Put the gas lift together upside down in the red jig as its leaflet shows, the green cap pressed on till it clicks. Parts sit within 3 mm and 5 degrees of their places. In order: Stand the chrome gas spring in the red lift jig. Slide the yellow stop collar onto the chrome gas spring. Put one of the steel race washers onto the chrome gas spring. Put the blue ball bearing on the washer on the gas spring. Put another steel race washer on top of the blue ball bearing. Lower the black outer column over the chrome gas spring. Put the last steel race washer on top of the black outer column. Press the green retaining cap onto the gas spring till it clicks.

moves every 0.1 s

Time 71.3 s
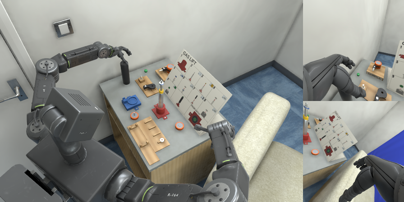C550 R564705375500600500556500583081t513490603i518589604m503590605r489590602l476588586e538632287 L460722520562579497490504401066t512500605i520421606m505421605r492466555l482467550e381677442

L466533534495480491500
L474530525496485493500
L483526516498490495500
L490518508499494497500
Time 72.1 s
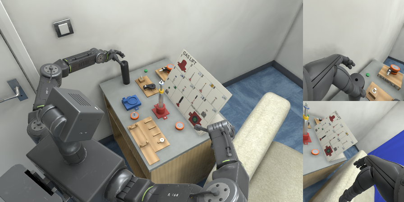C550 R564705375500600500556500583081t513490603i518589604m503590605r489590602l476588586e538632287 L452733529568573505507500400066t512500605i520421606m505421605r492466555l482467550e382685443

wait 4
L501499498
L501499497
hold
hold
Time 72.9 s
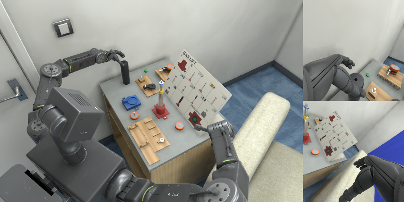C550 R564705375500600500556500583081t513490603i518589604m503590605r489590602l476588586e538632287 L452733529568573505507500400066t512500605i520421606m505421605r492466555l482467550e382685443

hold
hold
L500503499
L500508499
L500516500
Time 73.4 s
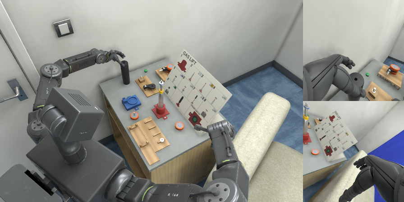C550 R564705375500600500556500583081t513490603i518589604m503590605r489590602l476588586e538632287 L452734529568573505507500400066t512500605i520421606m505421605r492466555l482467550e382685443

L501521500
L500521500
L500518499
hold
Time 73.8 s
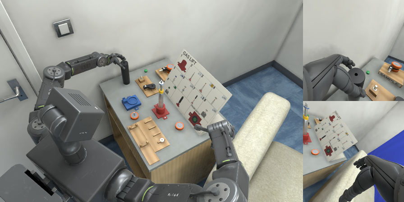C550 R564705375500600500556500583081t513490603i518589604m503590605r489590602l476588586e538632287 L452740529568573505507500400066t512500605i520421606m505421605r492466555l482467550e384689443

hold
hold
L500500498i500502500m500503500
Lt500498500i500504500m500505500
